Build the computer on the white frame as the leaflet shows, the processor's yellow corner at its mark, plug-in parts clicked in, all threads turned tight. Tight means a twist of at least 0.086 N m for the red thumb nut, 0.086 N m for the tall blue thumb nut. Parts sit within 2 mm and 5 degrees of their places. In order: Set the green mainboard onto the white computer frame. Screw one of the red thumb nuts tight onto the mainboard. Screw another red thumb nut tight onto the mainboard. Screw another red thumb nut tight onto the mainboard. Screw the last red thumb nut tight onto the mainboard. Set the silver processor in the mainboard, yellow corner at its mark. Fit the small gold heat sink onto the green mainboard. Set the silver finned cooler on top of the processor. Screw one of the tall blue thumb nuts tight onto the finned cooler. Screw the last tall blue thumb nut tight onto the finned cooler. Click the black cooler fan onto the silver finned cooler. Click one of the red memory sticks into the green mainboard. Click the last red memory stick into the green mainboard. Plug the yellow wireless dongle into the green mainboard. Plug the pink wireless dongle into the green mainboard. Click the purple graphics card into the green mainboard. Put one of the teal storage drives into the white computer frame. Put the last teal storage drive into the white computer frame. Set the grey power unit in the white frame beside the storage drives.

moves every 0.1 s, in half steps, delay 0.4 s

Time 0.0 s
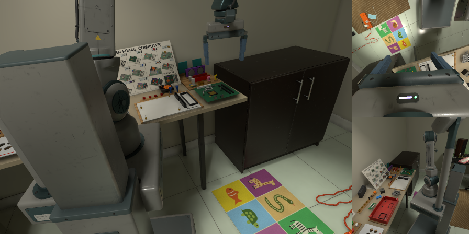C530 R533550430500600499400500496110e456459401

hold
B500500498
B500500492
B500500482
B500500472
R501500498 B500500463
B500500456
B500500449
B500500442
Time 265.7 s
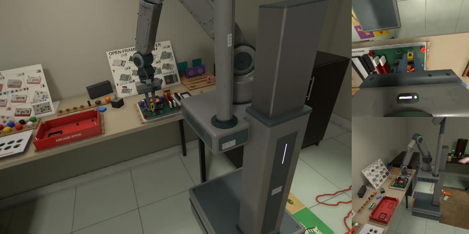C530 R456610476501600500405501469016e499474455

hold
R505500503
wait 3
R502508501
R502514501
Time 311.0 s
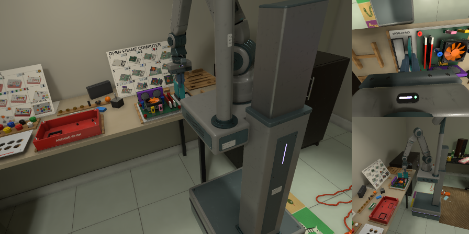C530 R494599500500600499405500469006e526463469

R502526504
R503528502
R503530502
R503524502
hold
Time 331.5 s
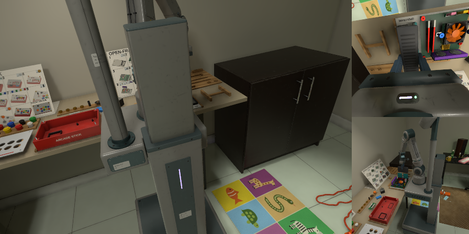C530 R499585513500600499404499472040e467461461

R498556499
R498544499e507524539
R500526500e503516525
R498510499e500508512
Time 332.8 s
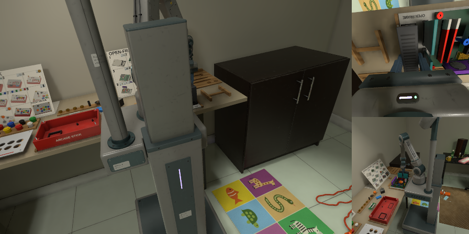C530 R503607514499600499405499469040e473471482

R500514500
R500508500
hold
hold
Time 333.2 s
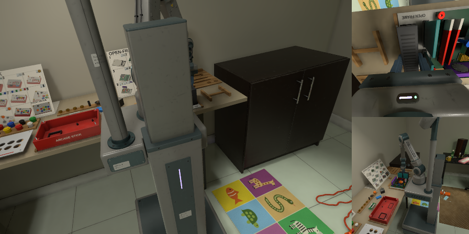C530 R502610514499600499405499469040e474473484

R500498500500500500500
hold
hold
R500504500500500500510
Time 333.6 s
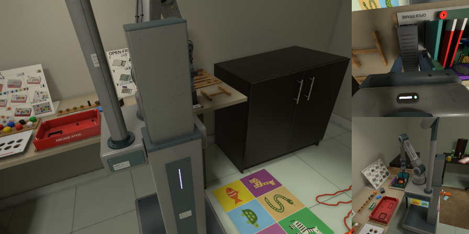C530 R502612514500600499405499469040e475474485

R500504500500500500509
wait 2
R498496499
R500482500
R500462500
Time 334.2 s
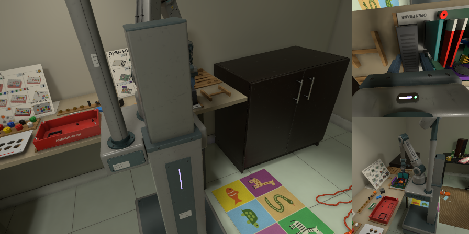C530 R502612514500600499405499469049e475474486

R500434500
R500414500
R500404500
R501402498500500500540
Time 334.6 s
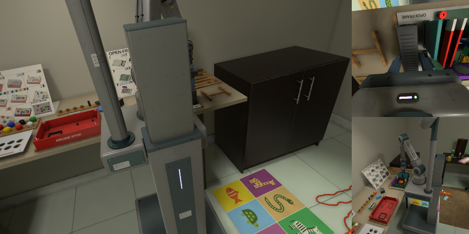C530 R502611514500600499405499469049e474473485

R500404500500500500540
R500410500500500500539
R500430500
R500452500
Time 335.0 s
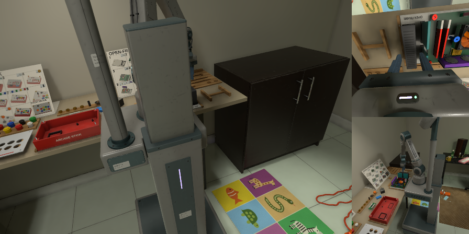C530 R502594514500600499405500469049e469465472

R500476500
hold
hold
hold
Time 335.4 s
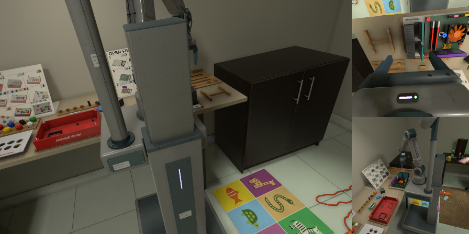C530 R502576514500600500405500468100e468459457

hold
hold
hold
hold
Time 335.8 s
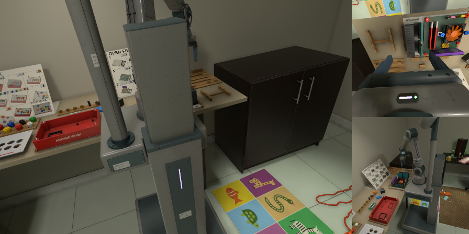C530 R502573514500600500405500469100e468459454

hold
hold
hold
hold
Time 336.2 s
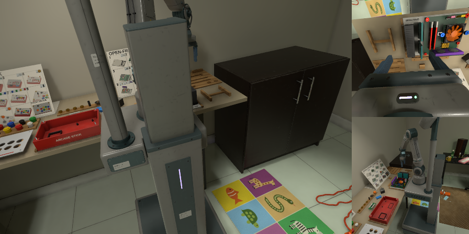C530 R502573514500600500405500469100e468459454

hold
hold
hold
hold
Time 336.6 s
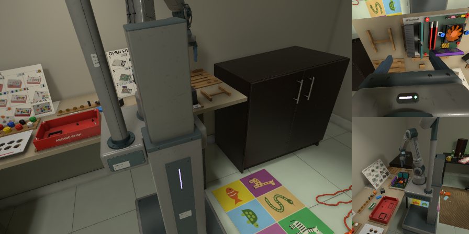C530 R502573514500600500405500469100e468459454

done
